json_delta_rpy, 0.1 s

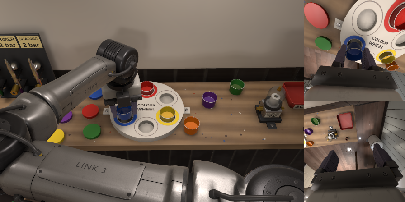R 459 -139 309, 0 0 -100, 0 -100 0, 94. L 428 443 57, 0 1 -100, 17 -99 -1, 42. Base. Camera -66 379 637, 66 -2 -75, -4 -100 -1

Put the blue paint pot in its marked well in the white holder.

{"left": {"grip": 0.43}}
